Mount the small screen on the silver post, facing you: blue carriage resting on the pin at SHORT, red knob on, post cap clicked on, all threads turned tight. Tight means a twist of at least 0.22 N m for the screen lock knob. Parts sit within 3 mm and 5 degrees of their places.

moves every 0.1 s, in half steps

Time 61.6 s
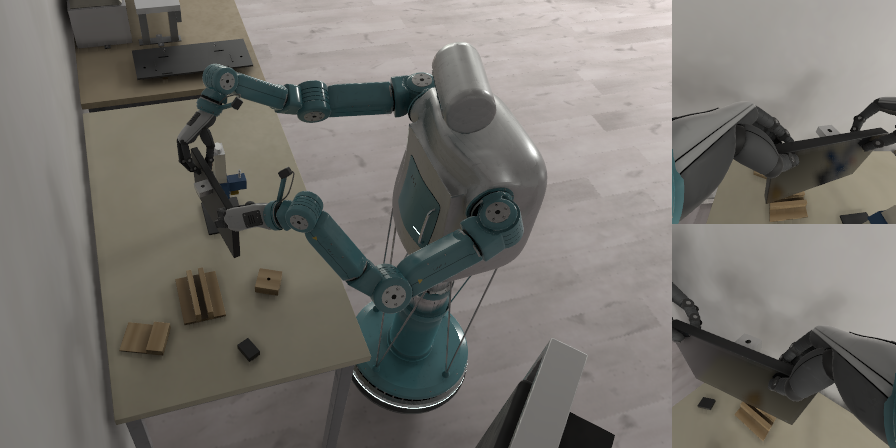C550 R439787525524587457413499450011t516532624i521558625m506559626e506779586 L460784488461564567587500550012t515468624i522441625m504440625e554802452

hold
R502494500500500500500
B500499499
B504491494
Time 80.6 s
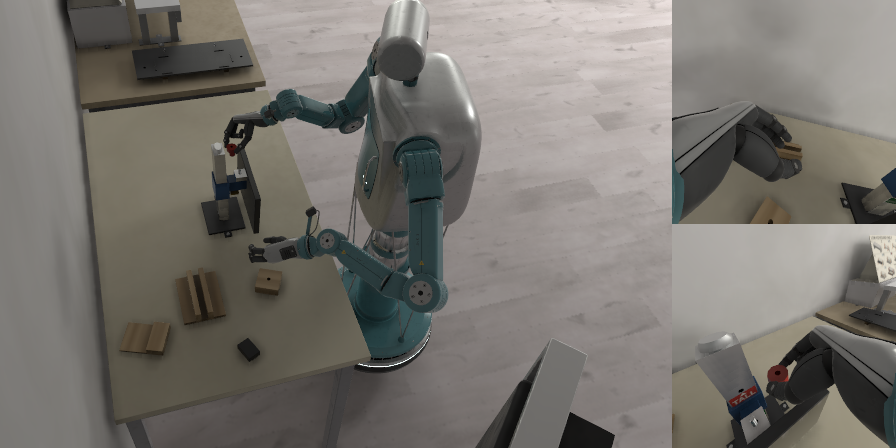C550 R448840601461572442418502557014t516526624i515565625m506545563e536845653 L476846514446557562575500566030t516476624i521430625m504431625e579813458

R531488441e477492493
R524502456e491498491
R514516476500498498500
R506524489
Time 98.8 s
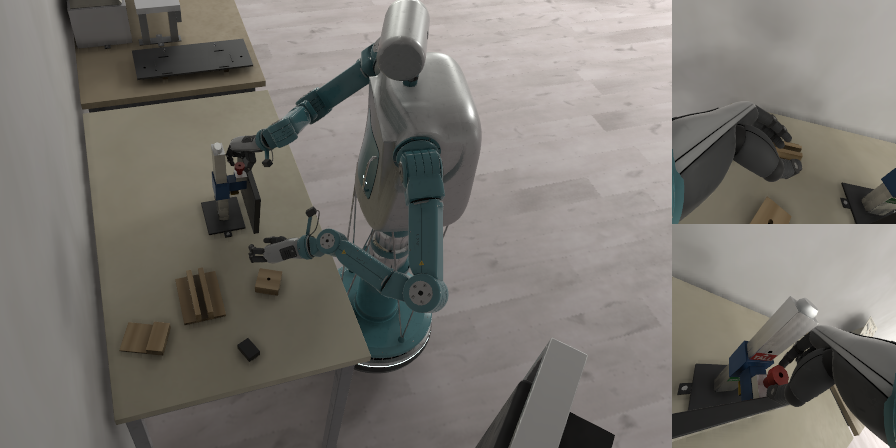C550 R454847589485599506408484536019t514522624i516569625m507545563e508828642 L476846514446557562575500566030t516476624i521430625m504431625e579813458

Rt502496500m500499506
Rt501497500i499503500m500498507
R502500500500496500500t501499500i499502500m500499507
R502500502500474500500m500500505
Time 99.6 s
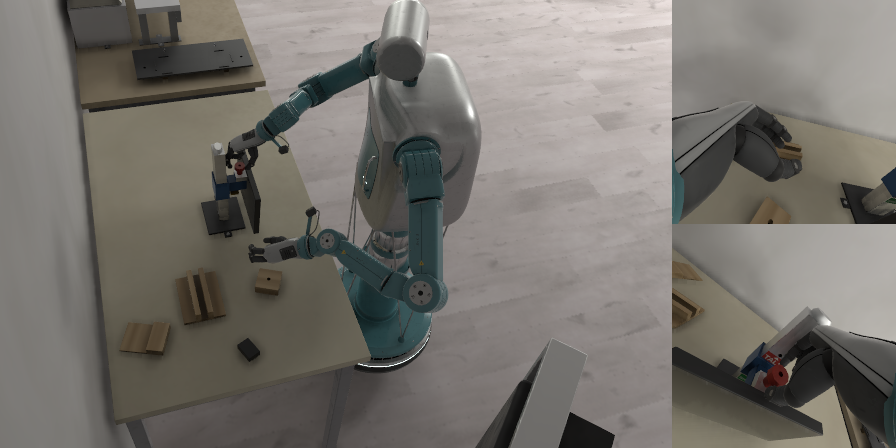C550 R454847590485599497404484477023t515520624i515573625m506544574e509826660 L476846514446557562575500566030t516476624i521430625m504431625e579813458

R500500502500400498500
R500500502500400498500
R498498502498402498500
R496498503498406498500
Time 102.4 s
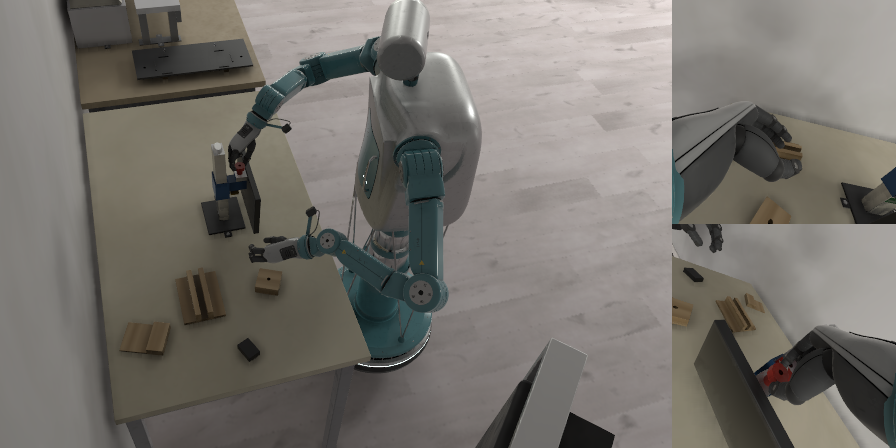C550 R454847590488599491424485437012t514528624i515567624m507544564e508817675 L476846514446557561575500566030t516476624i521430625m504431625e579813458

R499500496498598500500t505523493i503480494
R499500494500598500500t504522493i503481494m500501499
R499500494500600500500t504522493i503482494
R499502494502592500500t504521493i503484495
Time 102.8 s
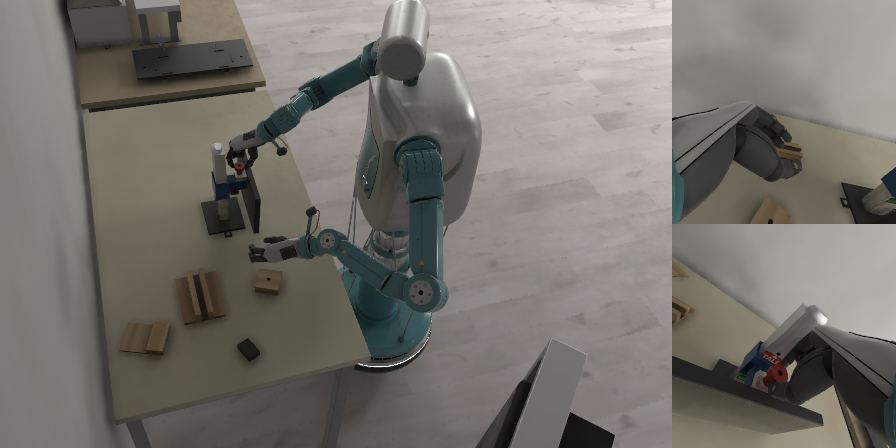C550 R454847590484599499401484504014t514526624i515566624m507545563e509827658 L476846514445557561575500566030t516476624i521430625m504431625e579813458

R499502496502578500500t505521494e484502409
R499500496502556500500t503512497i501491498
R497500496502528500500t501501500i500499500
R498500498502510500500t501499500i500501500
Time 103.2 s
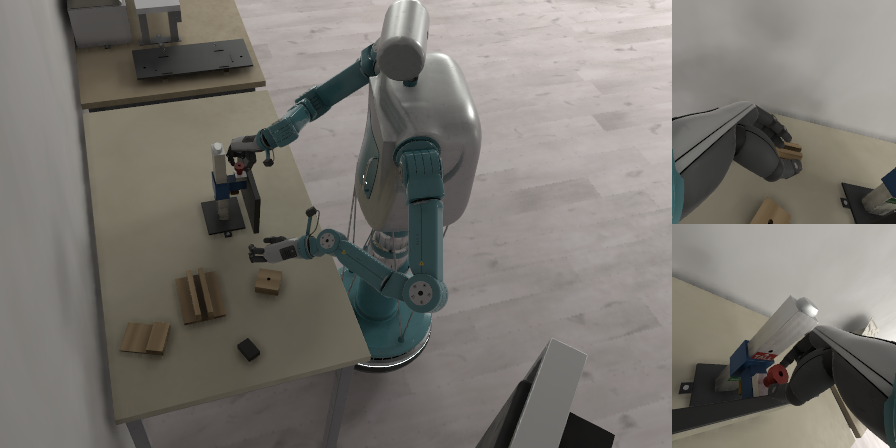C550 R454847589485599505408484535017t512524624i515567625m507545563e507827644 L476846514445557562575500566030t516476624i521430625m504431625e579813458

Rt501499500i500501500
Rt501500500i500502500
Rt502499500i500503500
Rt502495500i500505500m500499504
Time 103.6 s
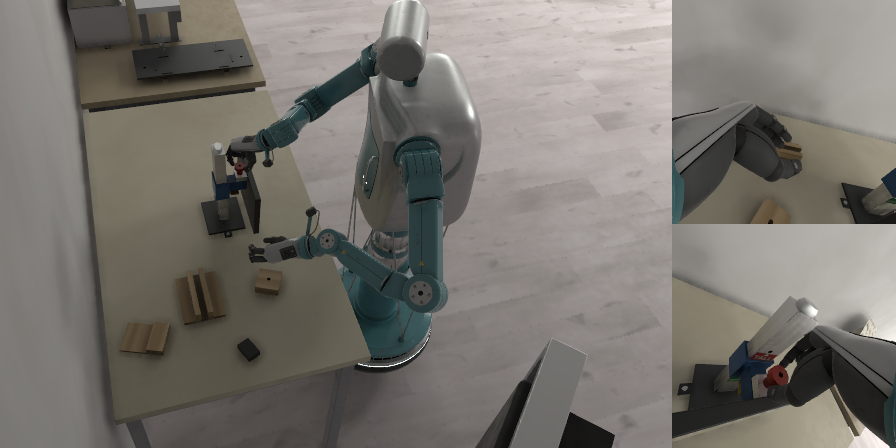C550 R454847589485599505408484536020t513522624i515570625m507545563e507827643 L476846514446557562575500566030t516476624i521430625m504431625e579813458

R500502500t503496500m500498507
Rm500498507
R500502500500488498500t501500500m500500506
R500500500500464498500t500501500m500501505
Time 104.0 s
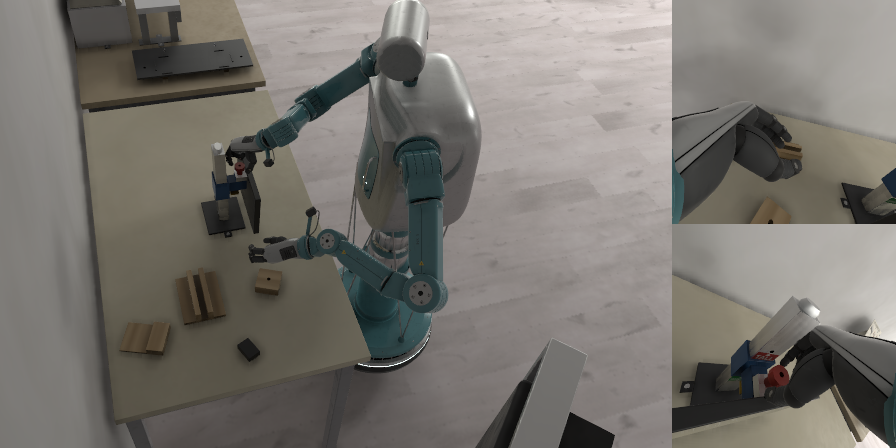C550 R454847589485599504406485529024t515519624i515573625m507543571e507827644 L476846514446557562575500566030t516476624i521430625m504431625e579813458

R501500504500440500500
R501500504500420500500e505484598
R500500502500406500500
R500500502500402500500
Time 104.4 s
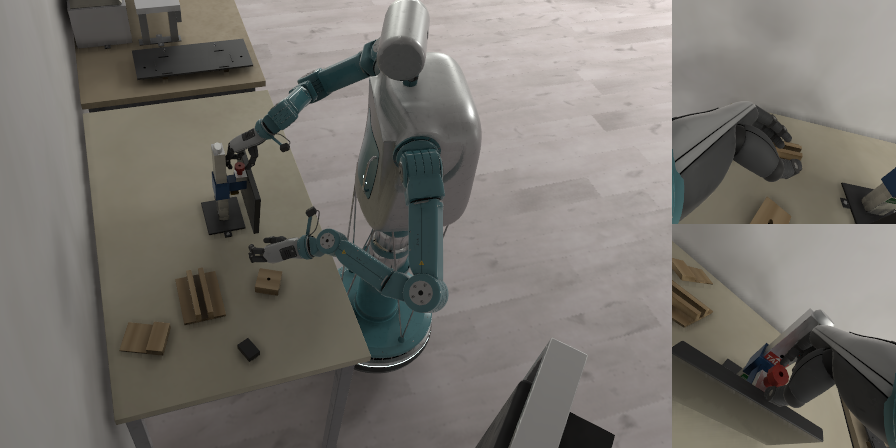C550 R454848589485599496406485470024t515519624i515573625m507544574e508824663 L476846514446557562575500566030t516476624i521430625m504431625e579813458

R501500504500400500500
R498500502500400498500
R496500503498404498500
R494498503498410498500
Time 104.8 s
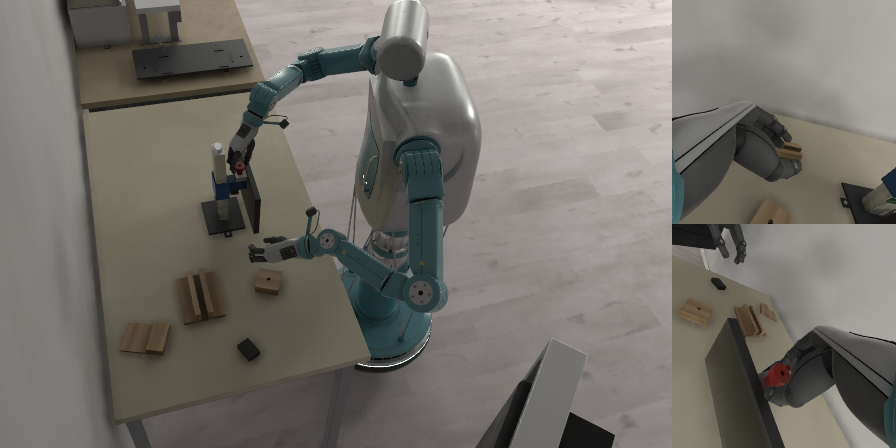C550 R454848590492599488449486415024t515519624i515573625m507544574e507813677 L476846514446557562575500566030t516476624i521430625m504431625e579813458

R494498503498414498500
R494498501498412498500
R496500499498408500500
R497498496498404500500
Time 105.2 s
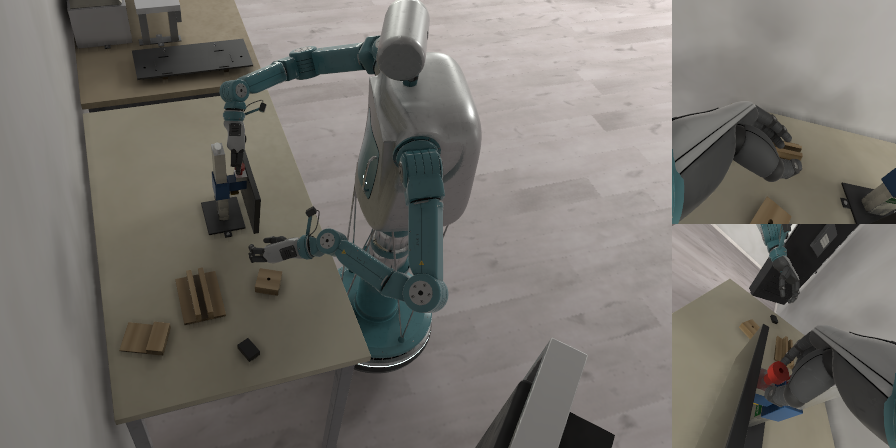C550 R453848590502599485512485402024t515519624i515573625m507544574e500808670 L476846514445557561575500566030t516476624i521430625m504431625e579813458

R499498496500404500500
R500498498500416500500
R500500498500434500500t500503500i500499501
R500500500500464500500t500505500i500493501
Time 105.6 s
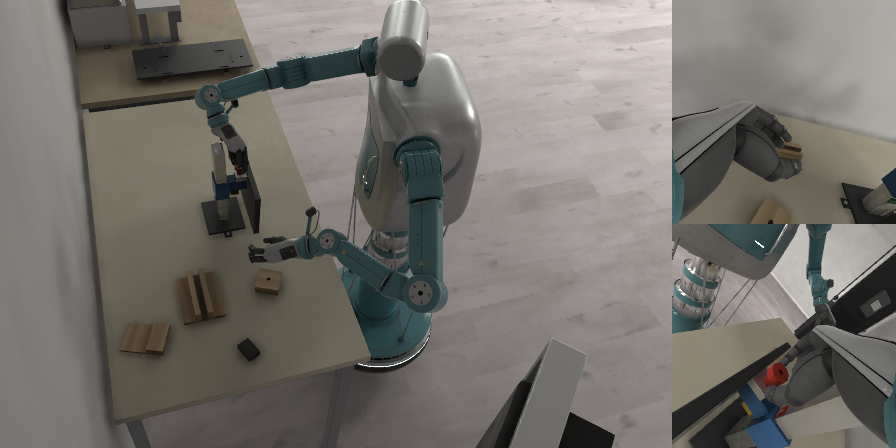C550 R453847589510599487562483424022t515521624i515573625m507544574e491801648 L476846514445557561575500566030t516476624i521430625m504431625e579813458

Rt500505500i500496500
Rt500505500i500494500
R498500500502502502500t500504500i500498500
Rt500500499
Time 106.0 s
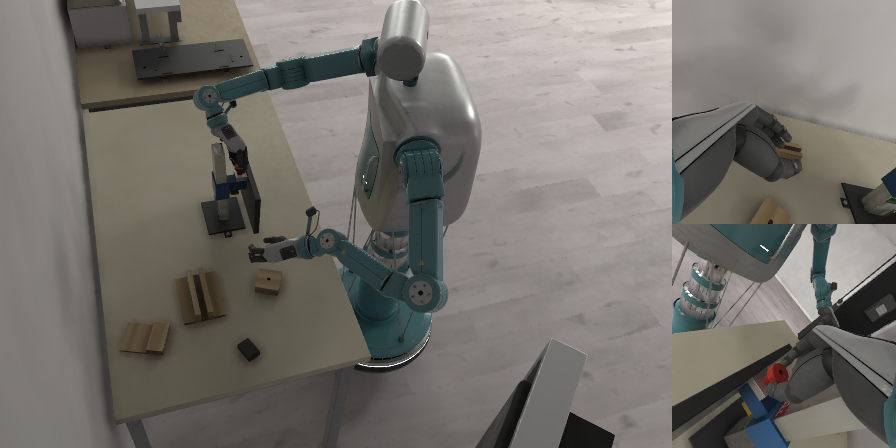C550 R453847590510599488563484424016t515526625i515569626m507544574e490800646 L476846514446557562575500566030t516476624i521430625m504431625e579813458

R500500500500508500500t501510498i502488497m500500499
R500500502500528500500t501520494i503478493m500500497
R500502502500550500500t502524492i504475490
R501502504500574500500i503476491m500500497e534532600
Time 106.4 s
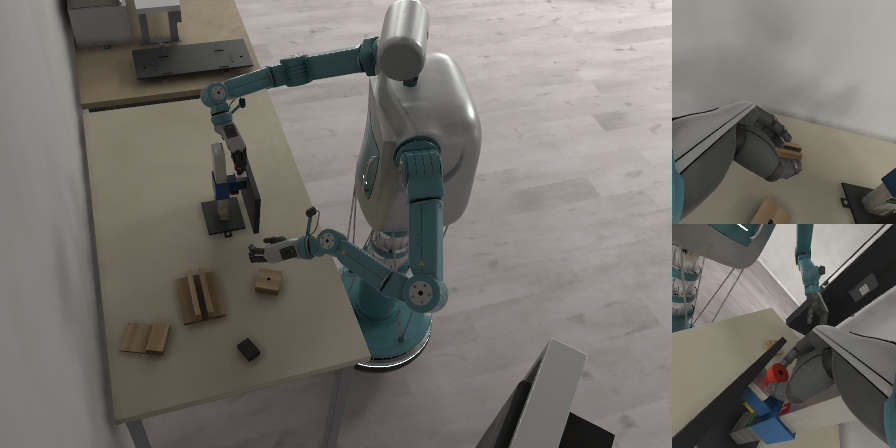C550 R453847590506599486541485410012t515528624i516567625m507544571e493804655 L476846514446557562575500566030t516476624i521430625m504431625e579813458

R500500502500590500500i503476492m500500497
R502500502500592500500t503524492i504475491m500500497
R502502500498590500500t502524492m500500497
R504502499498588500500t502523493i504477492m500500497e540526549
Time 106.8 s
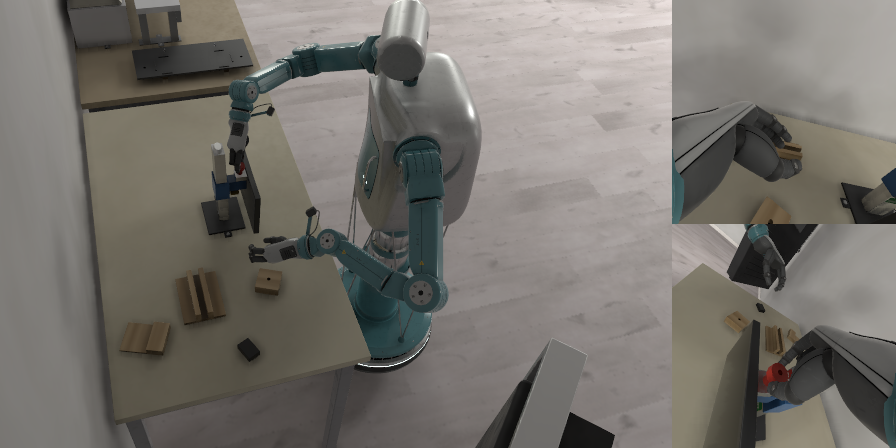C550 R453848590496599486476486404013t515527624i518566625m507544567e502808675 L476846514446557562575500566030t516476624i521430625m504431625e579813458

R506502497498588498500
R505502495498590498500t504521494i500479493m500500497e528544500
R503502495498594500500i500480493m500500497
R501502496500598500500t506520494i501481494m500501498
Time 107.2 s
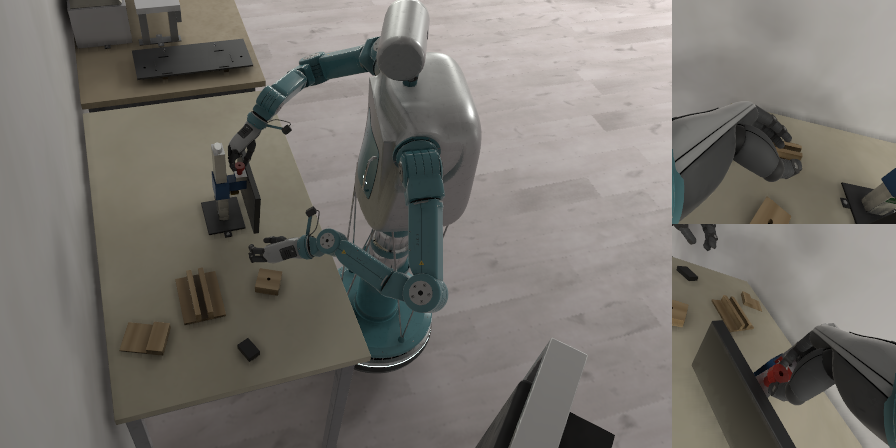C550 R454848590488599491421485440013t514527624i515566625m507544564e508817676 L476846514446557562575500566030t516476624i521430625m504431625e579813458

R501502496500600500500t506519495i502482495m500501498
R499502496500600500500t504518495i502484495
R499502496500598500500
R499500496502588500500t502517496i502486496
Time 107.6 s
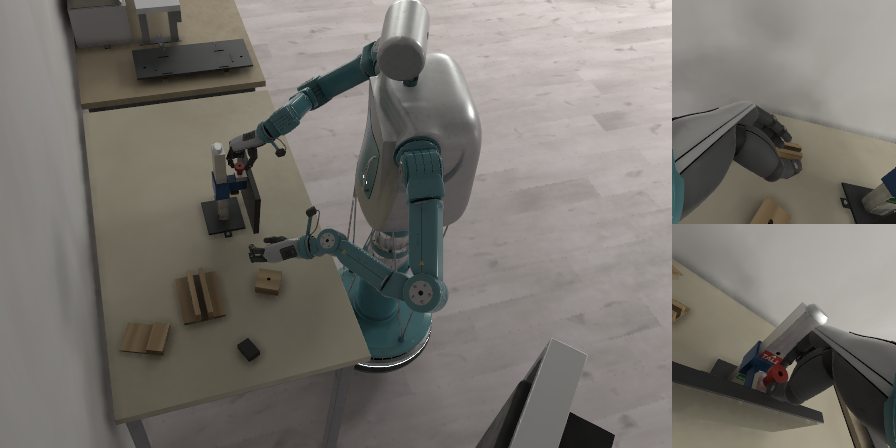C550 R454847590485599500401485507014t515526624i515565625m507545562e508826657 L476846514445557561575500566030t516476624i521430625m504431625e579813458

R499502496502574500500t503516496i502487497e487500413
R499502496502550500500t502508499i501494499
R500500498502524500500t501500500i500500499
R500502498502508500500t501499500i500501500
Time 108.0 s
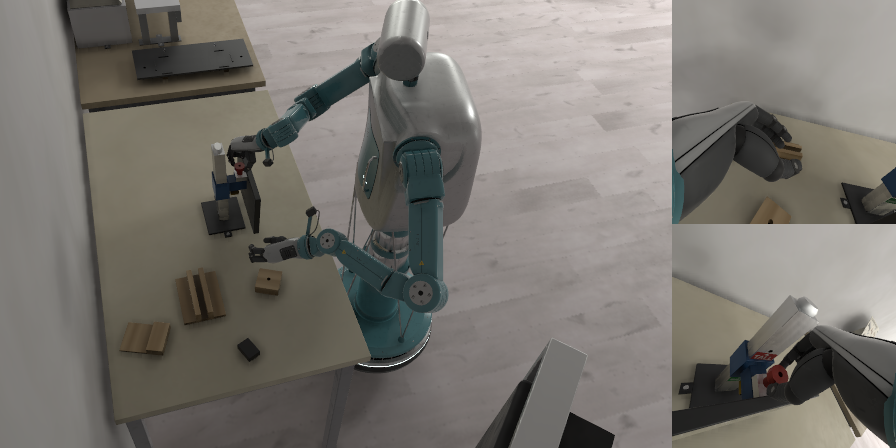C550 R454847589485599505408484536017t514524625i515567625m507545562e507827644 L476846514446557561575500566030t516476624i521430625m504431625e579813458

R500502498t501499500i500501500
Rt501499500i500502500
Rt501497500i500503500
Rt501495500i500505500m500499505
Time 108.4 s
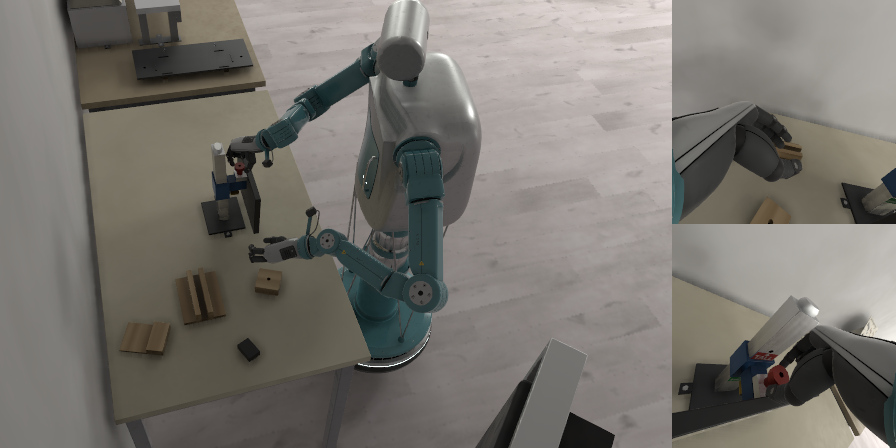C550 R454847589485599505408484536020t515521625i515569625m507545562e507826644 L476846514446557562575500566030t516476624i521430625m504431625e579813458

Rt501497499i500505500m500498507
Rt500499500m499499509
R500500500500494500500
R500500502500472500500m500500505
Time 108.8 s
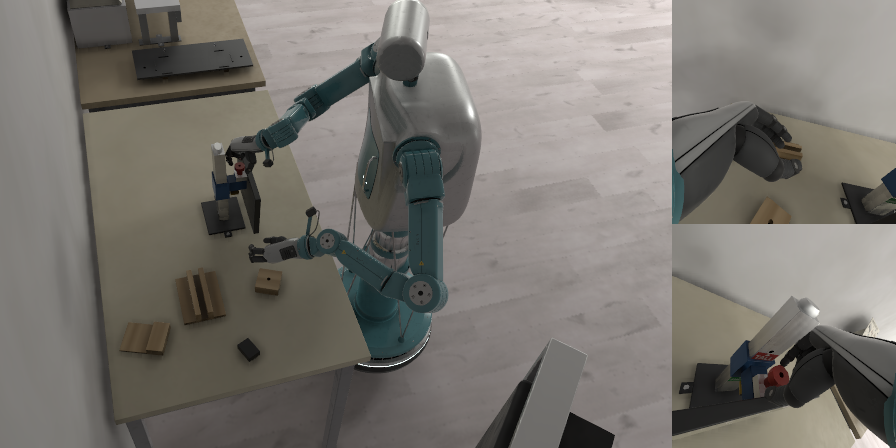C550 R454847589485599505407484532024t515519625i515574625m506543572e506826644 L476846514446557562575500566030t516476624i521430625m504431625e579813458

R500502502500448500500m500500502e500492567
R501500504500424500500m500500502
R501500504500408500500
R501500504500402500500
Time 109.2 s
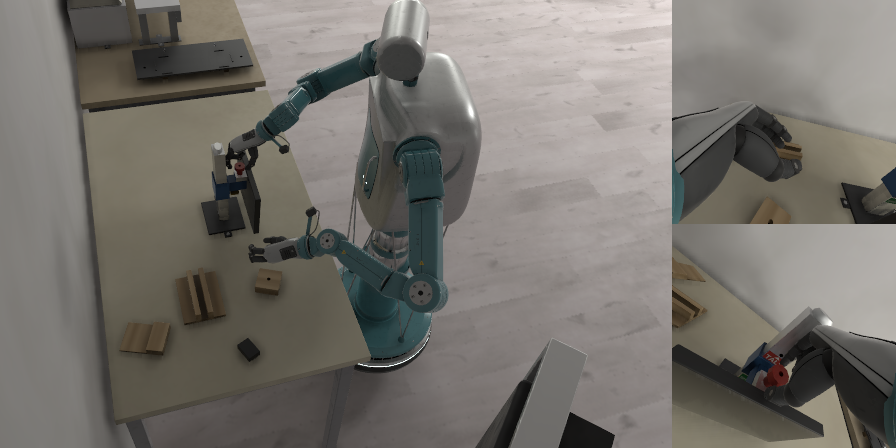C550 R454848590485599497405484475024t515519625i515574625m506543574e507824662 L476846514446557562575500566030t516476624i521430625m504431625e579813458

R498500502500402498500
R498498502500402498500
R496498503498402498500
R496498503498408498500
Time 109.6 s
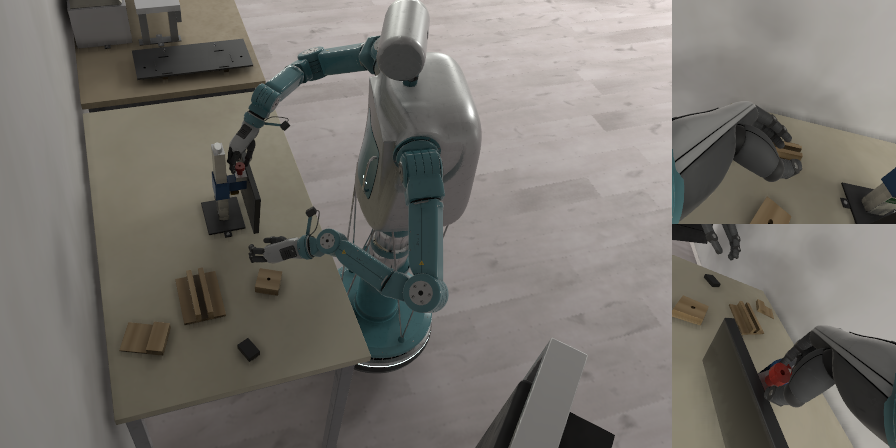C550 R454848590492599489445486418024t515519625i515574625m506543574e507813677 L476846514446557562575500566030t516476624i521430625m504431625e579813458

R494498503498414498500
R494498501498414500500
R494498499498412500500
R495498497498408498500
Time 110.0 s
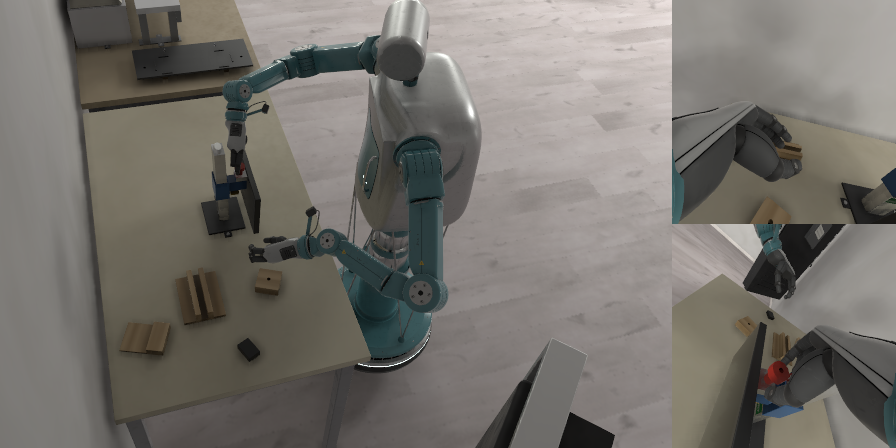C550 R453848590501599485506485401024t515519625i515574625m506543574e500807672 L476846514445557561575500566030t516476624i521430625m504431625e579813458

R497496496498402498500
R499498496498410500500
R500500498500426502500t500502500
R500500500502452502500t500506500i500495500
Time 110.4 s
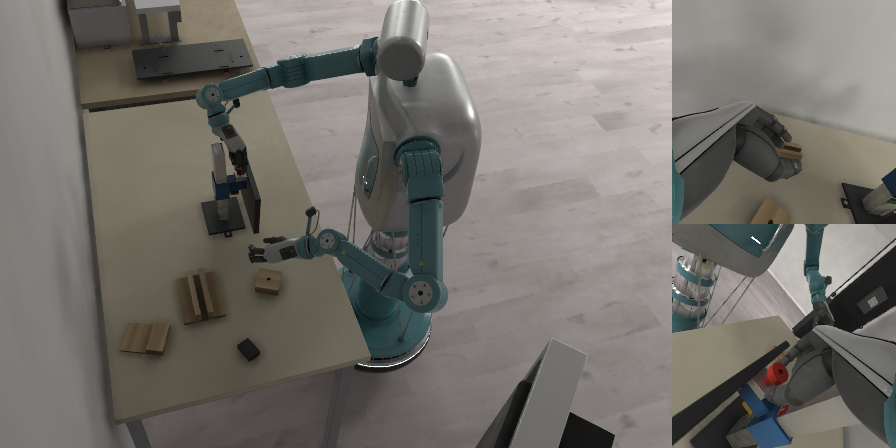C550 R453847589510599487561484422023t515520625i515574625m506543574e491801650 L476846514445557561575500566030t516476624i521430625m504431625e579813458

hold
Rt500506500
Rt500505500i500495500
R500500500500504500500
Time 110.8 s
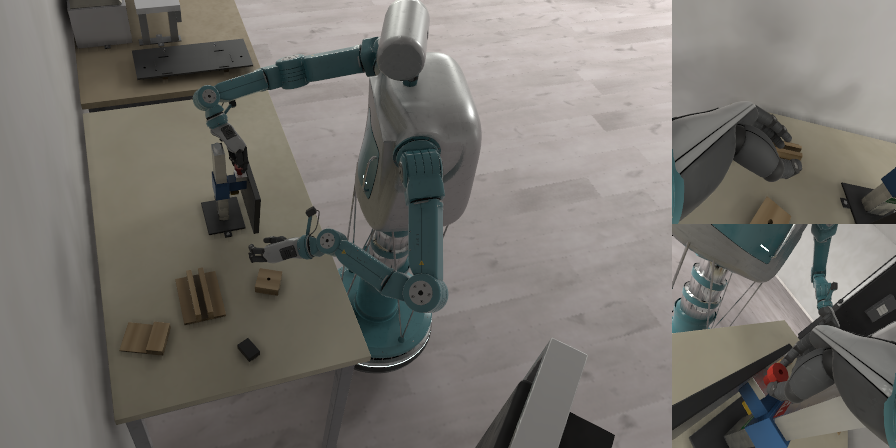C550 R453847590510599488564484424014t515527625i515569626m506543574e490799646 L476846514446557562575500566030t516476624i521430625m504431625e579813458

Rt500506498i501494499
R500502502500518500500t502518494i503483495m500500498
R500502502500540500500t503526490i504475491m500500497
R502500502500564500500t503523492i503478492m500500497e529530595
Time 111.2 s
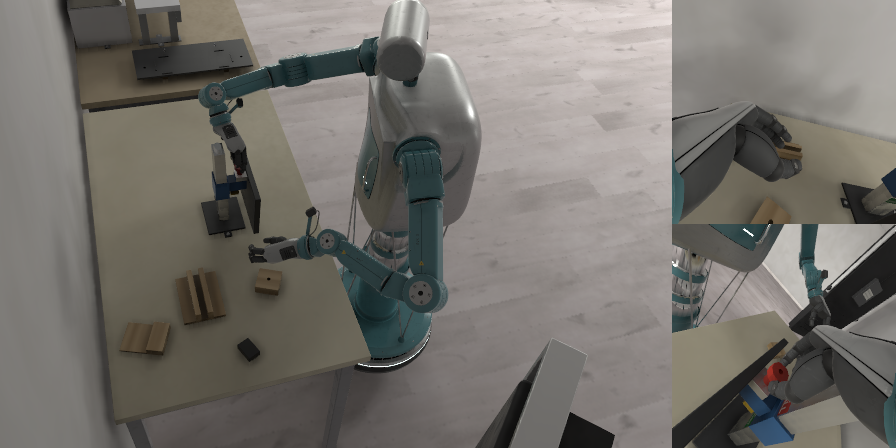C550 R453848590507599487546485413011t515529624i516568625m506543572e492802653 L476846514446557562575500566030t516476624i521430625m504431625e579813458

R502500502500584500500m500500497
R502500502500592500500t503522493m500500497
R502500502500592500500i502479493m500500497
R504502499498588500500t503521493m500500497e540516561
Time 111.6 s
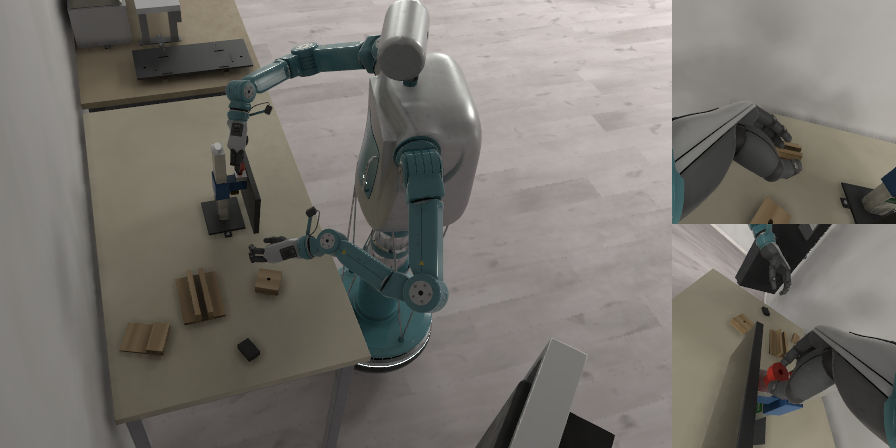C550 R453848590497599486482486403011t515529624i515567625m506543568e501807674 L476846514446557562575500566030t516476624i521430625m504431625e579813458

R504502497498586500500i502480494m500500497e536528535
R502502498498586500500t503520494i503481495m500500497
R501502496498590500500i503482495m500500497
R501500496498596500500t503519494i503483495m500501498
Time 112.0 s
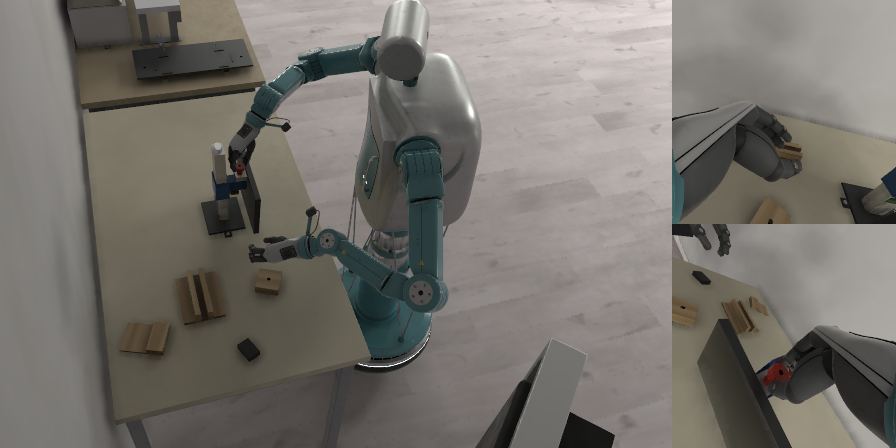C550 R454848590489599490427485433012t514528624i515567625m506543564e507814677 L476846514446557562575500566030t516476624i521430625m504431625e579813458

R499500496498598500500t503518495i502484495m500501498
R497500494500600500500t504517495i502485496m500501499
R497500494502600500500t504517495i502486496m500501499
R497500496502596500500i502487496
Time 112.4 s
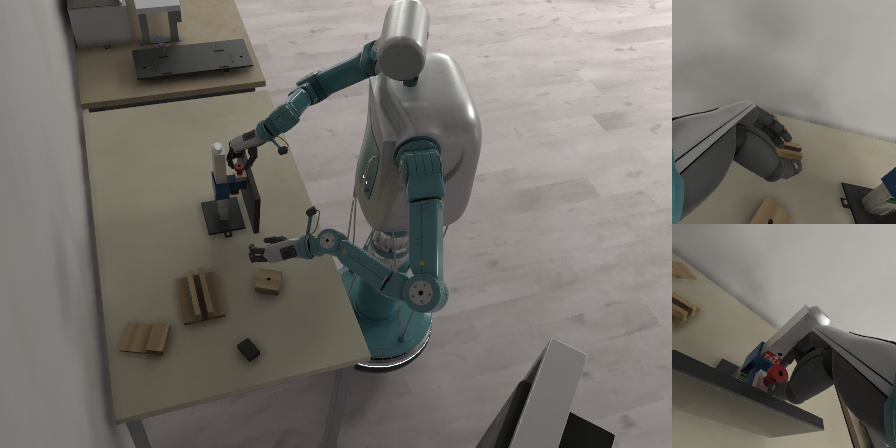C550 R454847590485599499401484499013t514527624i516566625m506545563e507824660 L476846514445557561575500566030t516476624i521430625m504431625e579813458

R499502496502582500500t504517495e489512403
R499502496502564500500t503512497i501491498
R497500496502536500500t501503499i500497499e491494457
R498500498502514500500t500499500i500501500
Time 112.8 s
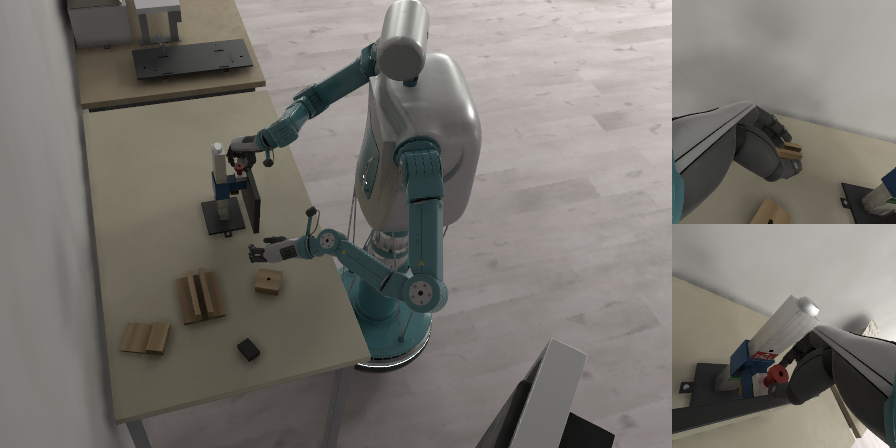C550 R454847589485599505408484535015t513525624i516566625m506545563e506826645 L476846514445557561575500566030t516476624i521430625m504431625e579813458

Rt501499500i500501500
Rt502499500i500503500
Rt502499500i500503500
Rt502495500i500506500m500499502
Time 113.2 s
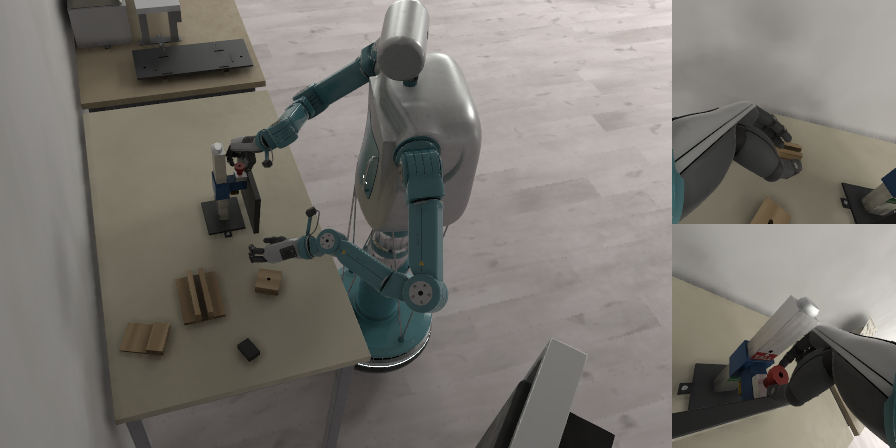C550 R454847589485599506408484536019t514523624i516569625m506545563e505825645 L476846514446557562575500566030t516476624i521430625m504431625e579813458

Rt502495500m500499506
Rt501497500m500498507
R502502500500494500500i499501501m500499507
R500502500500472500500t500501500m500500506
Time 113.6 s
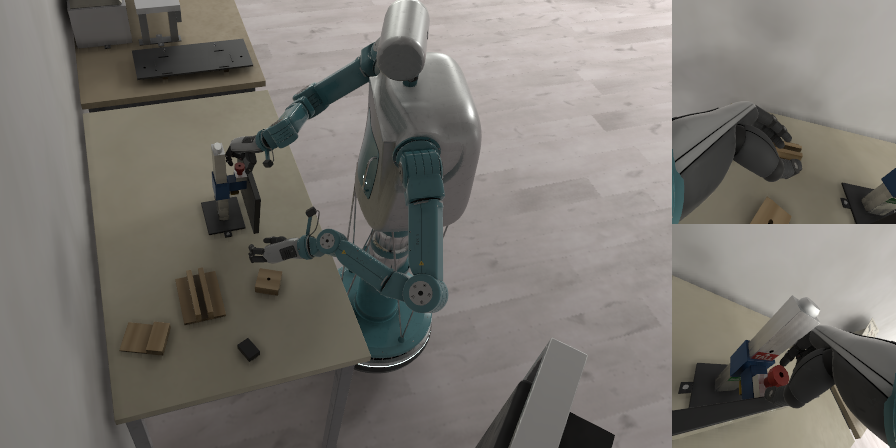C550 R454848589485599505407484532024t515519624i515574625m506543571e505825645 L476846514446557562575500566030t516476624i521430625m504431625e579813458

R500500502500448500500
R501500504500424500500e504484592
R501500504500408498500
R499500504500402498500
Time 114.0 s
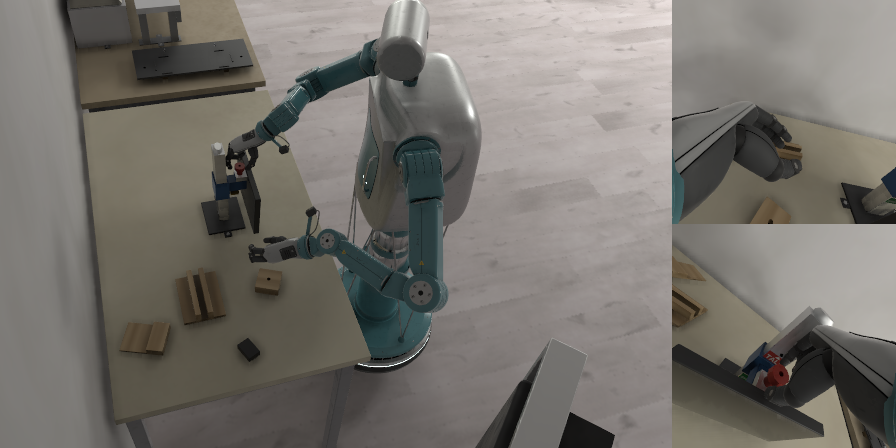C550 R454848589485599497404485475024t515520624i515574626m506543574e507822663 L476846514446557562575500566030t516476624i521430625m504431625e579813458

R498500502498402500500
R498500502498402498500
R498498502500402498500
R496498503498410498500
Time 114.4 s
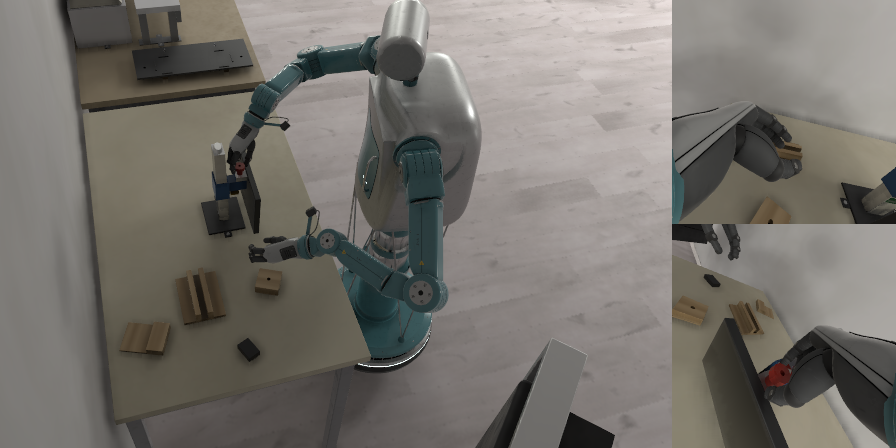C550 R454848590492599489445486418023t515520624i515574626m506543574e506812678 L476846514446557562575500566030t516476624i521430625m504431625e579813458

R494498503498416498500
R494498503498416500500
R494498501498412500500
R496498499498408500500
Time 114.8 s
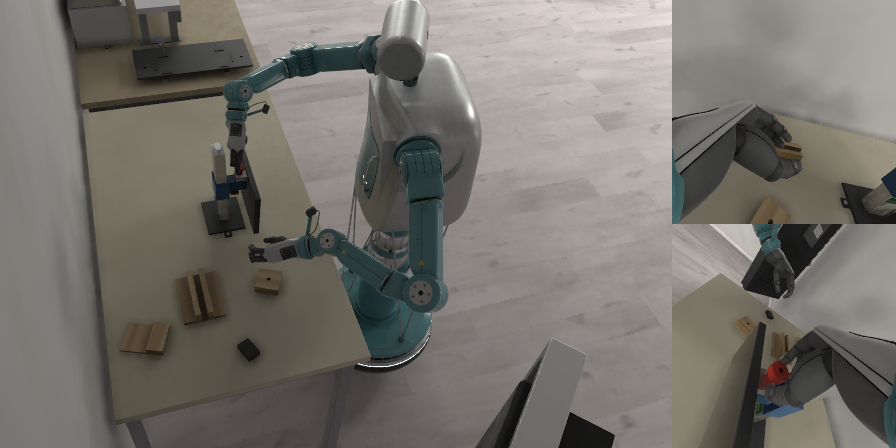C550 R453848590501599485505485401023t515520624i515574626m506543574e500806673 L476846514445557561575500566030t516476624i521430625m504431625e579813458

R497498496498404500500
R499498496500410500500
R499498496500424500500
R500500498502450500500t500505500i500493500
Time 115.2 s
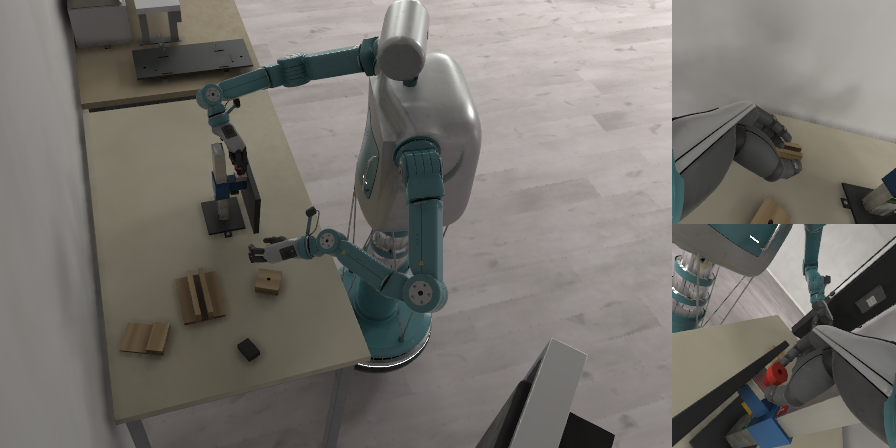C550 R453847589510599486560483422023t515520624i515573626m506543574e491801651 L476846514445557561575500566030t516476624i521430625m504431625e579813458

R500502500502478500500
R500502502502496502500t500505500i500492499
Rt500504500
R500500502500504500500t500504500i500498499
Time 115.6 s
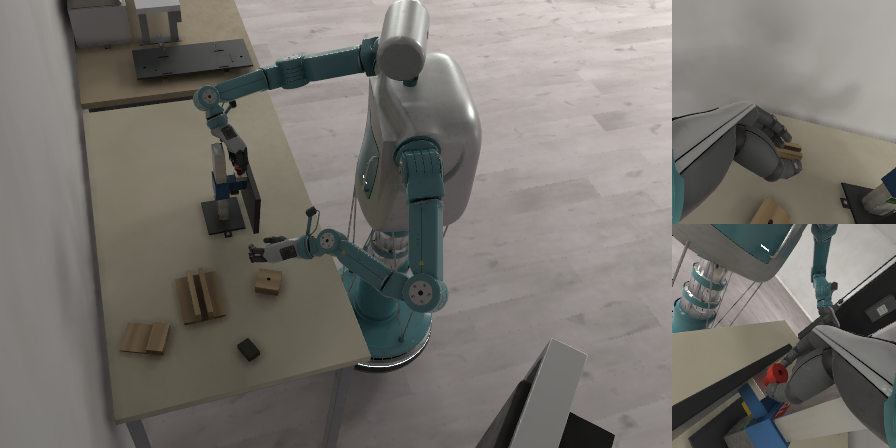C550 R453848589510599488564484424015t515525625i515568626m506543574e490799646 L476846514445557562575500566030t516476624i521430625m504431625e579813458

R498500502500504500500t500504499i501493499
R498500502500516500500t501513497i502484496m500500498
R500500502500538500500t502520494i504476492m500500497
R500500502500562500500t502519494m500500497e526526593
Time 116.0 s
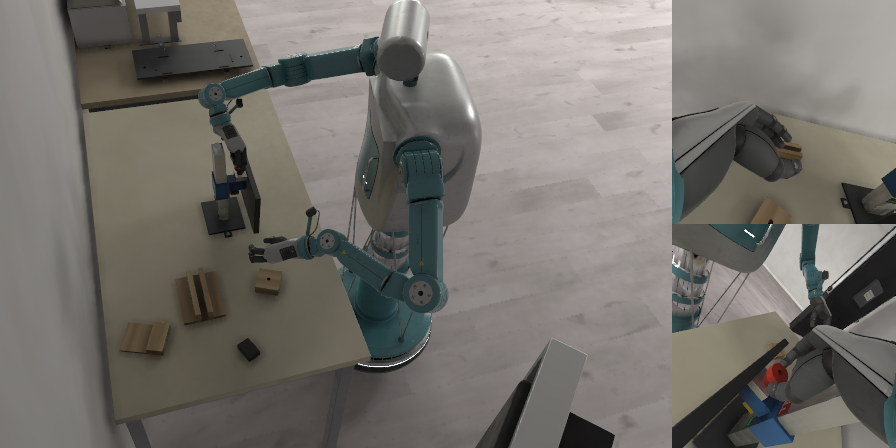C550 R453848590507599486547485413013t515526624i516566625m506543572e492802653 L476846514446557562575500566030t516476624i521430625m504431625e579813458

R500500502500582500500t502517495i503481494m500500497
R502502502500592500500t502516496i502483495m500500497
R502502502500594500500m500500497
R504502501498590500500t503515496i502484495m500500497
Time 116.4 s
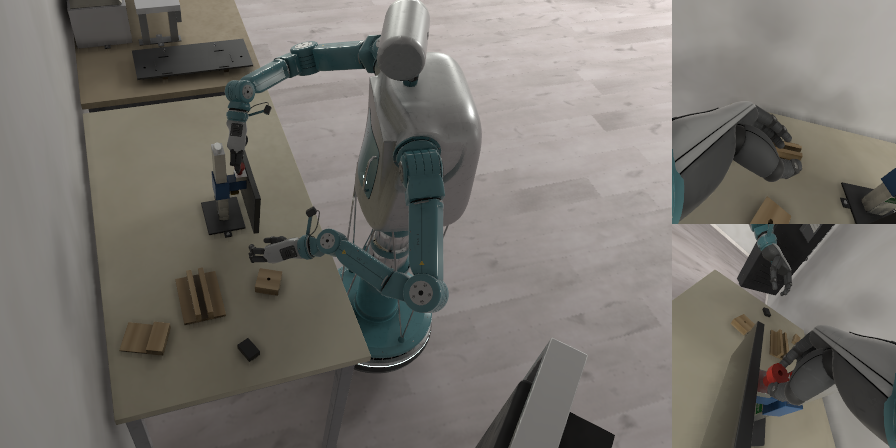C550 R453848590498599486484486402013t514526624i516565625m507544568e500806673 L476846514446557562575500566030t516476624i521430625m504431625e579813458

R504502499498584500500i502485495m500500497e531514544
R504502497498582500500t503514496i501486496m500500497
R504502497498586500500m500500497
R504502497498590500500t504516496m500501498
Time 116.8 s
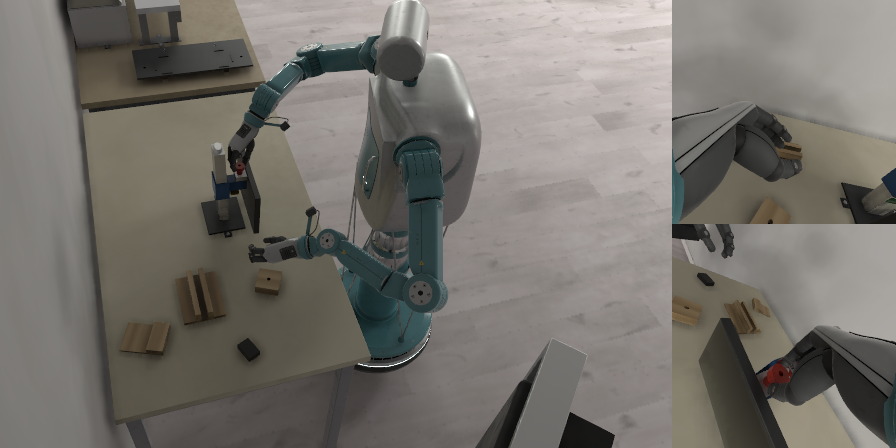C550 R453848590489599489430485431013t514526624i515565625m507544564e505810679 L476846514446557562575500566030t516476624i521430625m504431625e579813458

R503500495500594500500m500501498
R501500496500598500500
R501500494500598502500
R501500494500598502500
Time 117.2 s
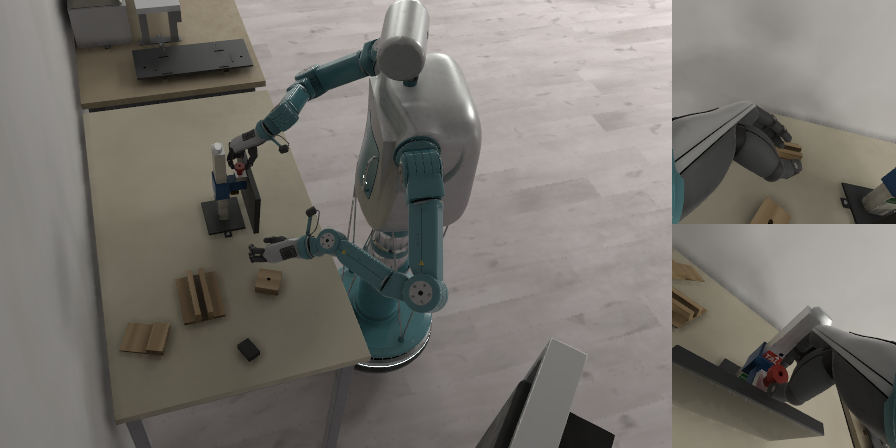C550 R454848590485599499401484493014t514525624i515565625m507545563e506821664 L476846514445557561575500566030t516476624i521430625m504431625e579813458

R499500496500586500500t504515496
R499500496502570500500t504513497i502489497
R499500496502544500500t502505499i501495499
R499500496502520500500t501500500i500501500
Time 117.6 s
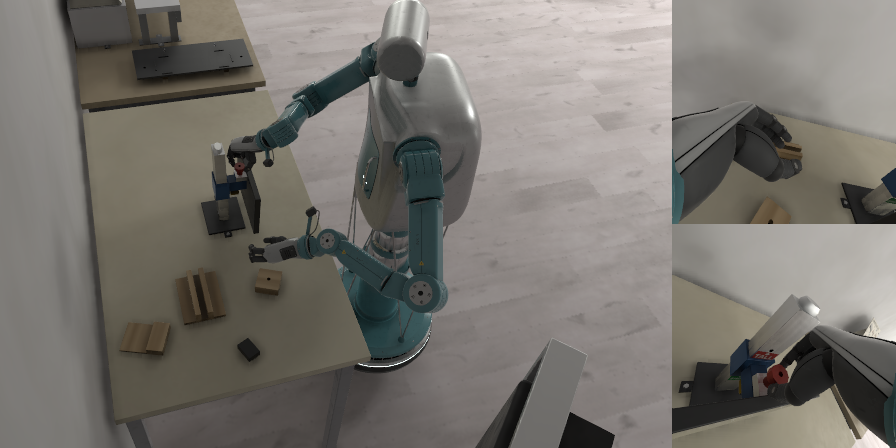C550 R454848590485599505408485535015t513524624i515565625m507545563e505825646 L476846514446557561575500566030t516476624i521430625m504431625e579813458

Rt501499500i500501500
Rt501499500i500502500
Rt501498500i500502500
Rt501496500i500505500m500500501
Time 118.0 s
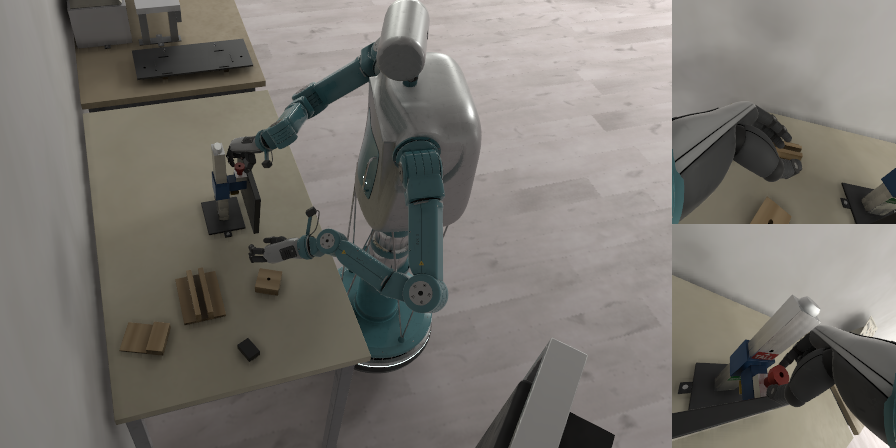C550 R454848589486599506408484536019t514522624i515568625m507545563e505825645 L476846514446557562575500566030t516476624i521430625m504431625e579813458

Rt501495500i500506500m500499505
Rt501498500i500505500m500499506
R500500500500498500500m500500506
R500500502500480500500m500500506e498494529
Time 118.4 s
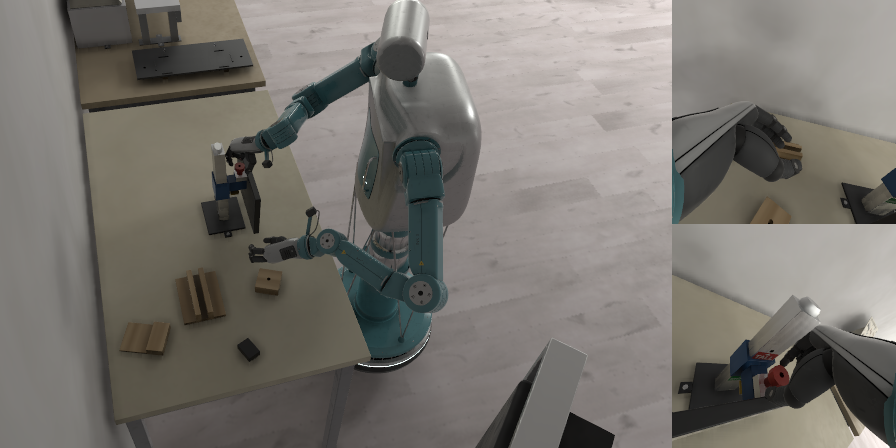C550 R454848589486599505407485534024t515519624i515573625m507544569e505825645 L476846514446557562575500566030t516476624i521430625m504431625e579813458

R500500502500454500500m500500505
R501500504500430500500
R501500504500412500500m500500502
R499500504498404500500e507464610
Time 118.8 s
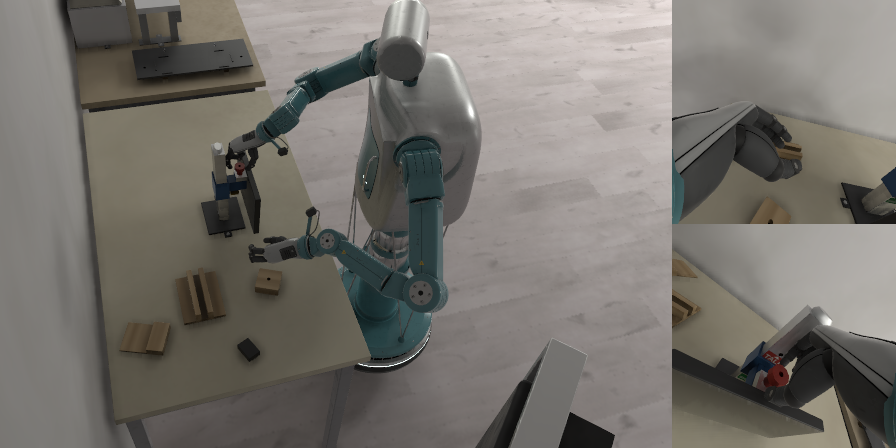C550 R454848589485599498403484480024t515519624i515574625m507543574e506822661 L476846514446557562575500566030t516476624i521430625m504431625e579813458

R498500502498402498500
R500500502500402498500
R498498502500404498500
R497498505498410498500
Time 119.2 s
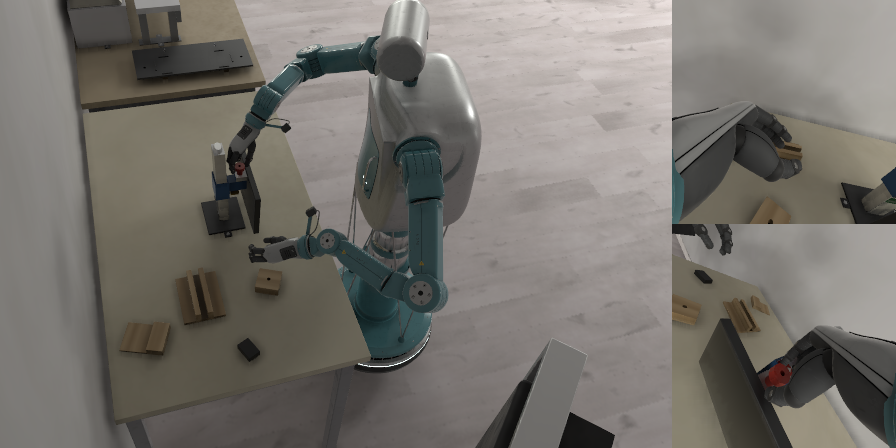C550 R454848590491599489440486421024t515519624i515574625m507543574e505811678 L476846514446557562575500566030t516476624i521430625m504431625e579813458

R494498503496416499500
R494498503498418500500
R494498501500416500500
R496498499500414500500
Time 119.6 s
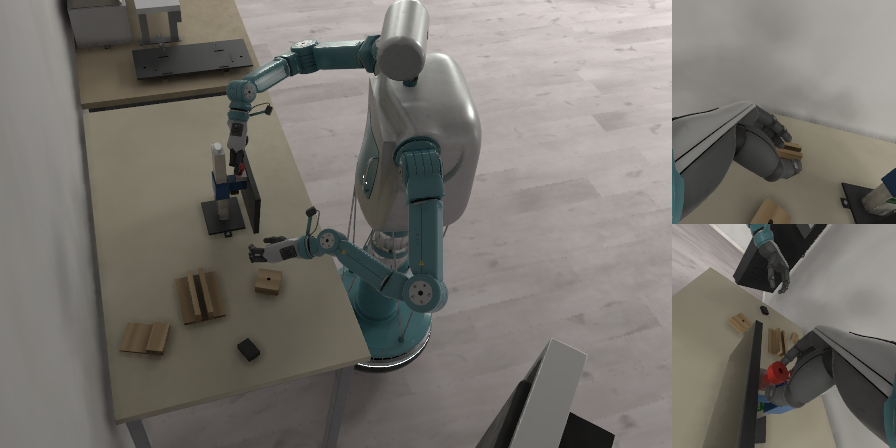C550 R453848590500599486496486401024t515519624i515574625m507543574e500805675 L476846514445557561575500566030t516476624i521430625m504431625e579813458

R497498496498408498500
R499498496498406500500
R499500496498416500500
R500500498500434500500t500503500i500497500
